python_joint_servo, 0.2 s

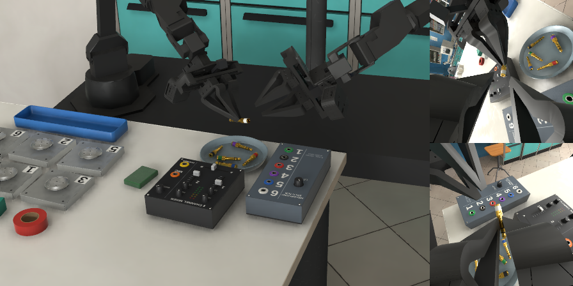R joints 50 14 93 16 25 146, 412 -21 1018, 40 64 -65, 91 -38 18, 5. L joints 43 10 100 63 26 26, 411 36 1041, 31 -81 -50, -33 40 -85, 24. Camera 1536 362 1623, -82 -31 -49, -33 94 -5
right.servo_j([0.864, 0.244, 1.616, 0.271, 0.442, 2.556])
right.gripper.move(0.005)
left.servo_j([0.749, 0.180, 1.740, 1.092, 0.451, 0.455])
left.gripper.move(0.024)

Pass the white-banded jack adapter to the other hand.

right.servo_j([0.865, 0.244, 1.617, 0.269, 0.440, 2.556])
right.gripper.move(0.000)
left.servo_j([0.749, 0.184, 1.739, 1.114, 0.450, 0.435])
